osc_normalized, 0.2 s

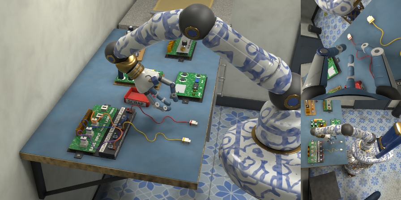R 418 -74 84, -72 -4 -69, 67 25 -70, 28, tips 0 -22 147, 19 11 147, -19 11 147. Base. Camera 234 990 830, 19 -80 -56, -97 -23 1

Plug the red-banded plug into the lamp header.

[-0.081, -0.031, -0.114, -0.121, 0.135, -0.124, 0.61, 0.000, 0.000, 0.000, 0.000, 0.000, 0.000, 0.000, 0.000, 0.000, 0.000, 0.000, 0.000]
